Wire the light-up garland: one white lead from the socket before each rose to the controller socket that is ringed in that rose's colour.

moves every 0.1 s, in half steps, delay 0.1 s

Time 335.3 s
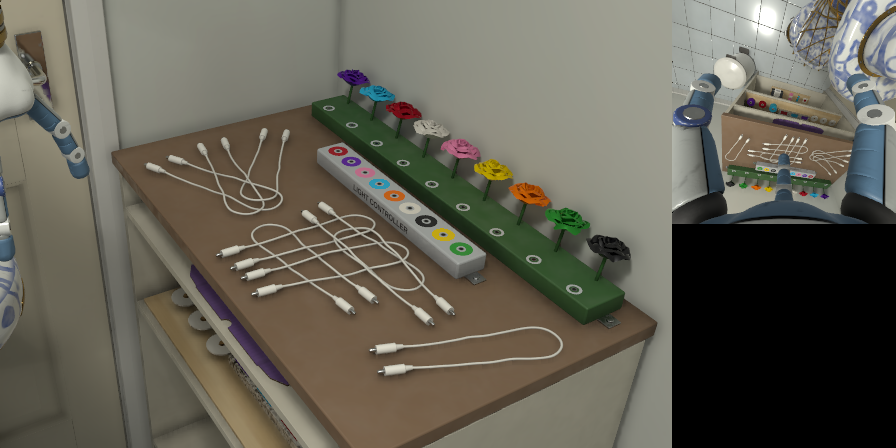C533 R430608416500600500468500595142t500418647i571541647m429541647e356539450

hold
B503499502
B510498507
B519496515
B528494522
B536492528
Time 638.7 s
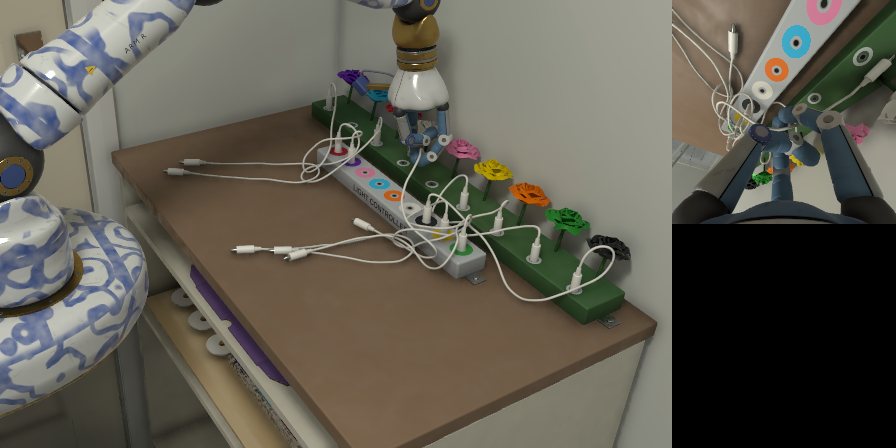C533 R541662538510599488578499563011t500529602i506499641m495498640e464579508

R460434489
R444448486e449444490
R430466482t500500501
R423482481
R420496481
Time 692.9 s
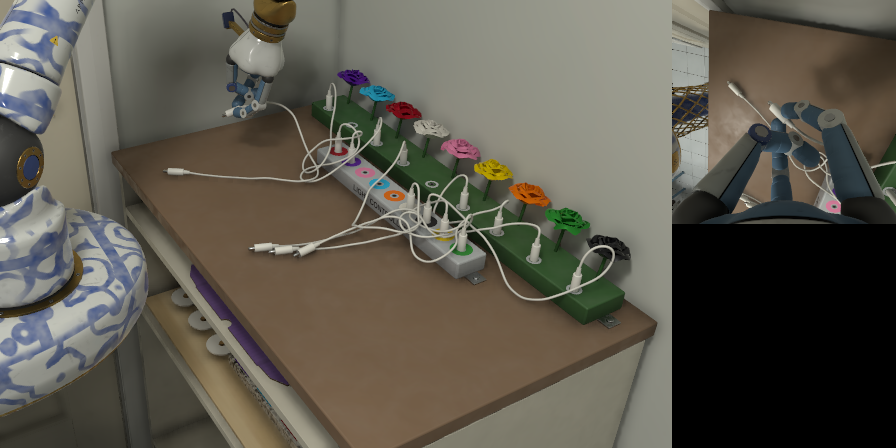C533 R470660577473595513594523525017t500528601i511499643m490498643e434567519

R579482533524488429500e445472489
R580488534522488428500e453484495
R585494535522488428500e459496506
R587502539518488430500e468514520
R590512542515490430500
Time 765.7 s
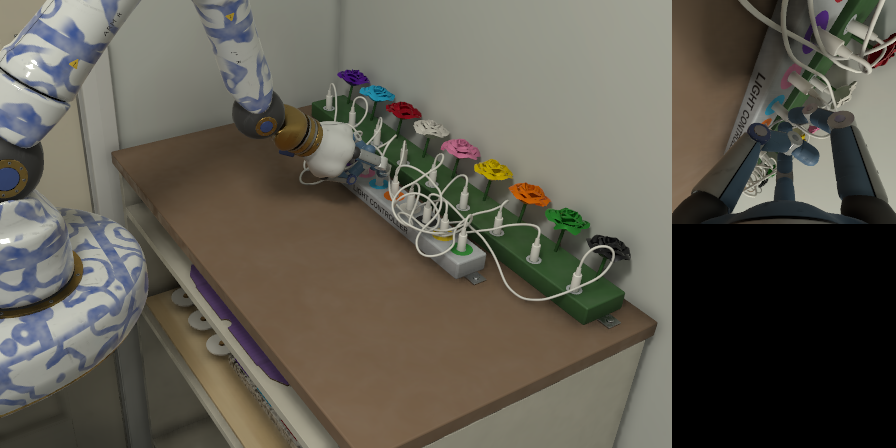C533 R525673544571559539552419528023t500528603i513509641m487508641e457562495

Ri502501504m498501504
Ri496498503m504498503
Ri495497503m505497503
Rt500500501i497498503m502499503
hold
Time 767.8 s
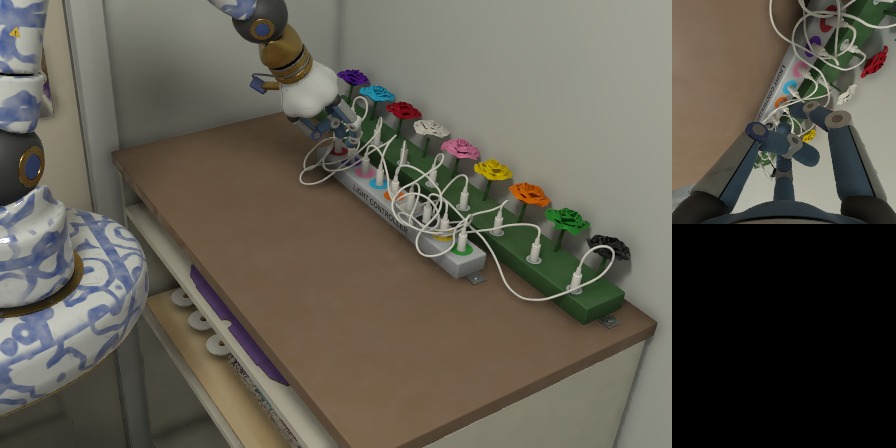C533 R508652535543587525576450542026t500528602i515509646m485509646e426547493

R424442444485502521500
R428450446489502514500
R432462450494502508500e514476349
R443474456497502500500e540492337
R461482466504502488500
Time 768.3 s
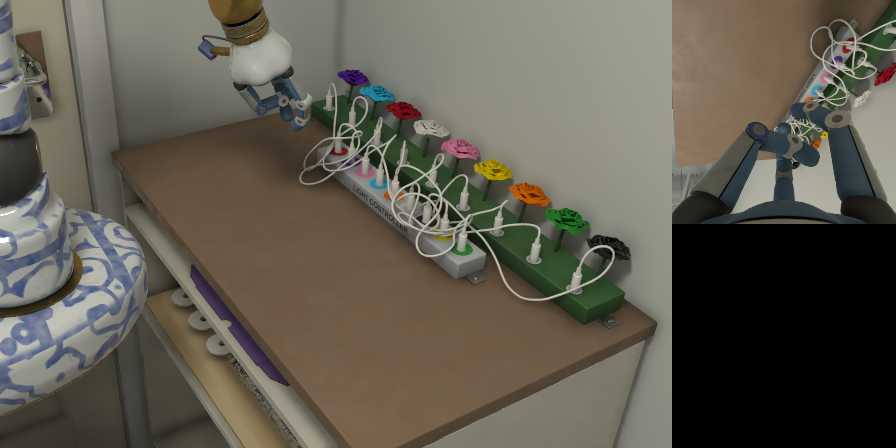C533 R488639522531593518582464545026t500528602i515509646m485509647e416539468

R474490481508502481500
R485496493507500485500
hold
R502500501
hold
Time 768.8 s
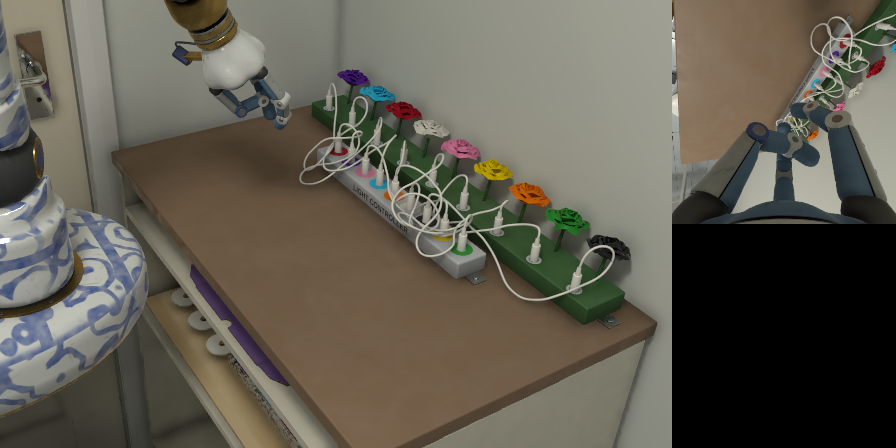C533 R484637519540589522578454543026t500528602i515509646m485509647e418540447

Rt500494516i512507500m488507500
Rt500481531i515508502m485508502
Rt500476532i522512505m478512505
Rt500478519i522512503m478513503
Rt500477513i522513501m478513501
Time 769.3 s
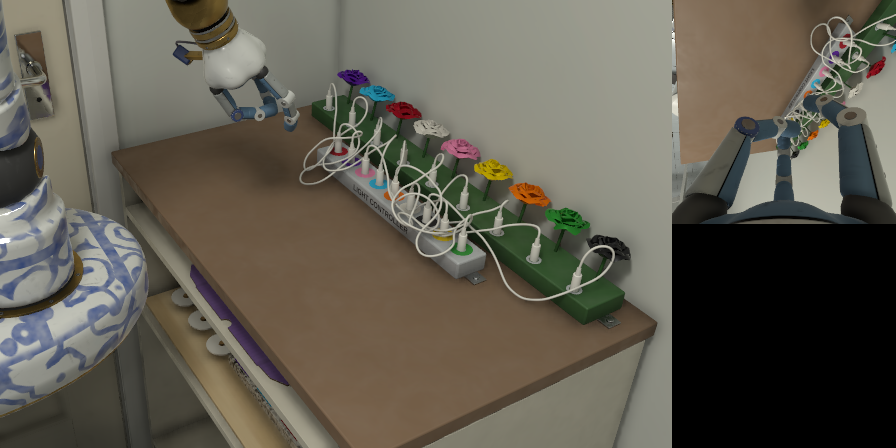C533 R484637519540589522578455543040t500508634i533519650m466519650e419540448

Rt500464516i523513498m477513498
Rt500463514i519511498m481511498
Rt500462508i515509498m485508498
Rt500463501i511506498m489506498
Rt500466497i509505498m490506498
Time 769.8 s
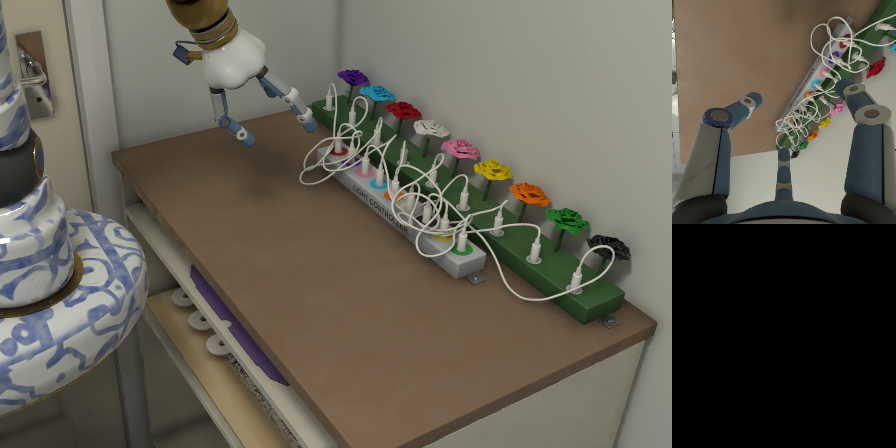C533 R484637519540589522578455543109t500457653i562536649m437536649e419540448

Rt500472495i507504498
Rt500480495m497502499
Rt500486496
Rt500494498
hold
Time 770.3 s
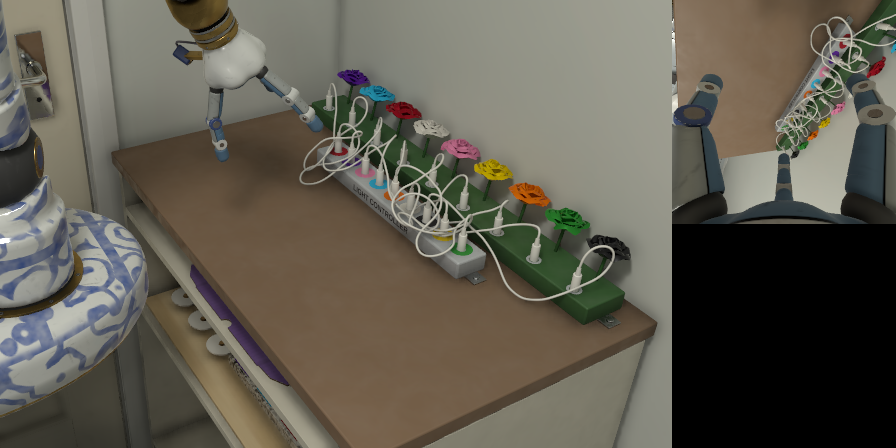C533 R484637519540589522578455543142t500418647i570541647m429541647e419540448

hold
hold
hold
hold
hold
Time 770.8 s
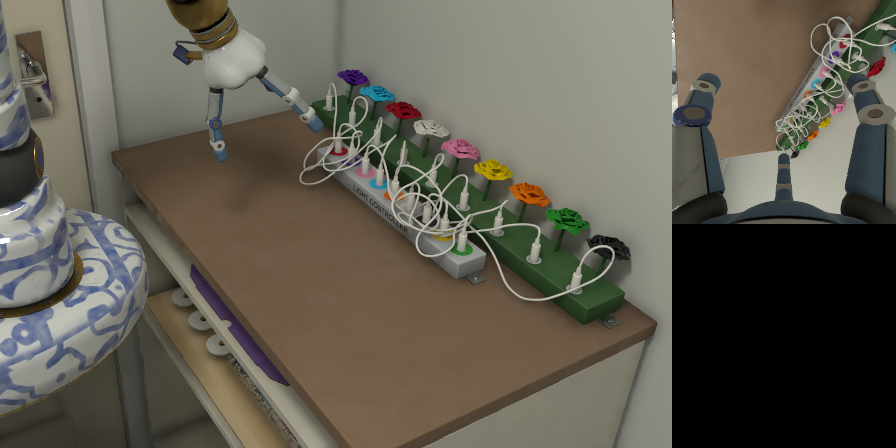C533 R484637519540589522578455543142t500418647i571541647m429541647e419540448

hold
hold
hold
hold
hold
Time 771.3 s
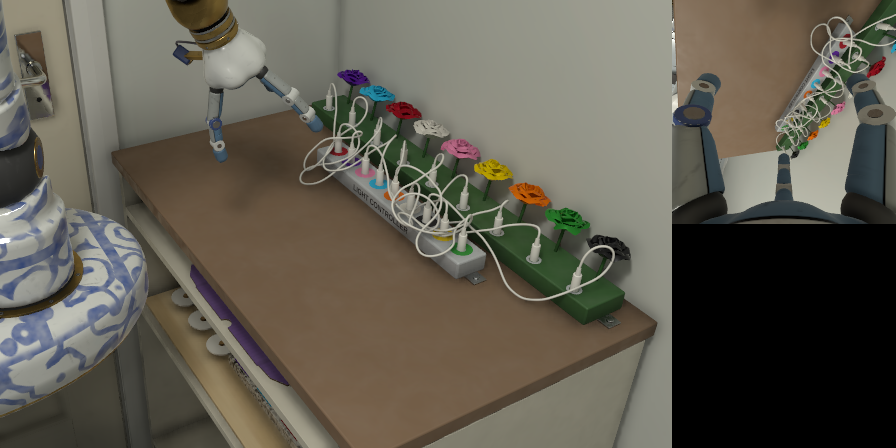C533 R484637519540589522578455543142t500418647i571541647m429541647e419540448

done
